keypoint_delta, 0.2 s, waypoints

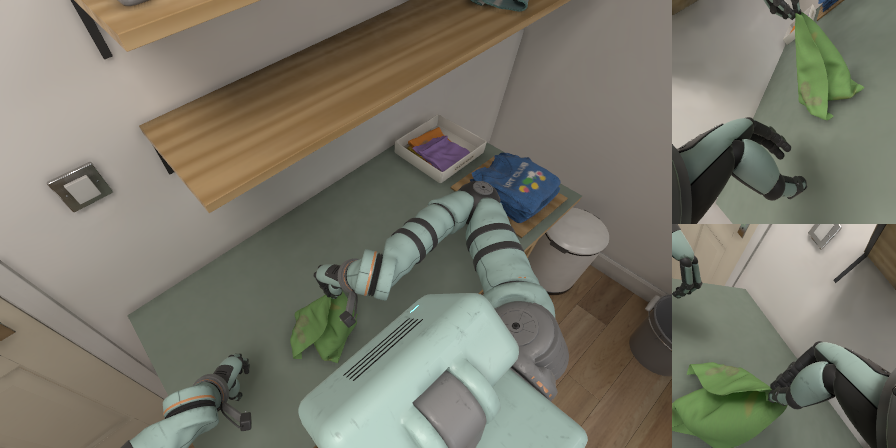R -63 736 396, -5 100 5, -77 -7 63, 0, tips 11 30 105, 16 39 104, 4 40 105. L -254 818 238, 0 100 0, -6 0 -100, 36, tips 13 -15 104, 18 -64 106, 3 -63 105. Base. Camera 1720, -5 78 62, 100 7 0

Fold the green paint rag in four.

R506505504500501500499501499t503517494i500491496m500496498 L500500500500500504499500495t500500500i500501500m500500500 B500500500
